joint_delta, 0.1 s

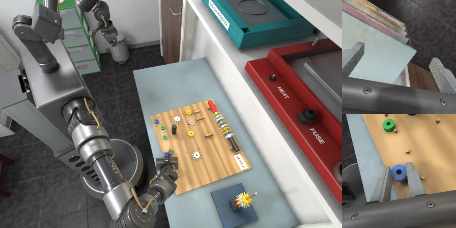R joints 51 92 -101 118 -8 17 -134, 338 -397 26, 38 67 -64, 87 -50 -1, 25. L joints 150 28 -119 137 -53 37 -162, 349 190 334, 0 0 -100, 0 100 0, 110. Torso joints 769. Base. Camera 144 -731 1017, 30 46 -83, 84 -54 1

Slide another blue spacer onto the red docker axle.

R508515513514482501507475 L500501500501500500500500 B500500500
